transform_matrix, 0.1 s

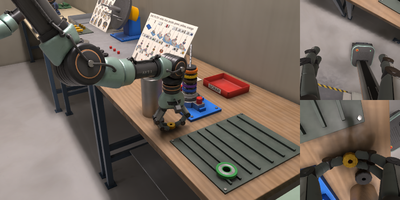R 470 -390 7, 0 0 -100, -82 57 1, 22, tips 0 -21 129, 12 18 131, -12 18 131. L 458 259 180, 0 0 -100, 0 -100 0, 126, tips 0 75 145, 12 -74 147, -12 -74 147. Base. Camera -168 -852 550, 66 58 -48, 64 -76 -3
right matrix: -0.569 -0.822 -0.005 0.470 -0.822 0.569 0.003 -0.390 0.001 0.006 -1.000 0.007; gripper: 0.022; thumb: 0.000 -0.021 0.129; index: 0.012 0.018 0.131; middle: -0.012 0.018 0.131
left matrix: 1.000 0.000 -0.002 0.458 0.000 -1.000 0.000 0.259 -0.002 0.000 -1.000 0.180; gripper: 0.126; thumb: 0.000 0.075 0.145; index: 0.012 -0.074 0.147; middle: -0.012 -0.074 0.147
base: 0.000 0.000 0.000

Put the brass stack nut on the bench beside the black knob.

right matrix: -0.569 -0.822 -0.002 0.470 -0.822 0.569 0.001 -0.390 0.001 0.002 -1.000 0.003; gripper: 0.007; thumb: 0.000 -0.012 0.124; index: 0.012 0.010 0.127; middle: -0.012 0.010 0.127
left matrix: 1.000 0.000 -0.001 0.458 0.000 -1.000 -0.001 0.259 -0.001 0.001 -1.000 0.180
